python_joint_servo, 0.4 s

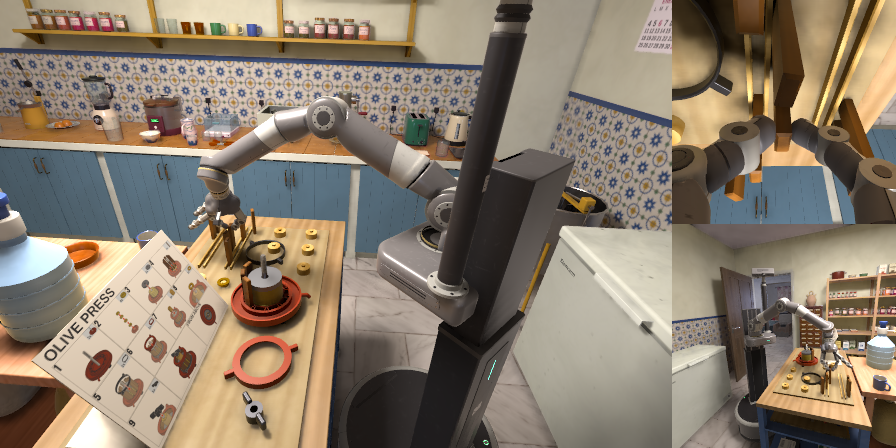R joints -28 56 12 68 -58 62 -8, 724 339 124, 35 -21 -91, 64 76 7, 9, tips 0 -18 176, 30 125 157, 0 14 179, -30 125 157. Torso joints 809. Base. Camera -356 738 758, 66 -56 -49, -63 -77 3
arm.servo_j([-0.494, 0.979, 0.208, 1.185, -1.005, 1.084, -0.131])
arm.gripper.move(0.009)
arm.move_thumb(0.000, -0.018, 0.176)
arm.move_index(0.030, 0.125, 0.157)
arm.move_middle(0.000, 0.014, 0.179)
arm.move_ring(-0.030, 0.125, 0.157)
torso.move(0.809)
base.move(0.000, 0.000, 0.000)

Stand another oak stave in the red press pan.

arm.servo_j([-0.496, 0.949, 0.207, 1.195, -0.999, 1.109, -0.143])
arm.gripper.move(0.000)
arm.move_thumb(0.000, -0.002, 0.169)
arm.move_index(0.030, 0.113, 0.166)
arm.move_middle(0.000, -0.010, 0.167)
arm.move_ring(-0.030, 0.113, 0.166)
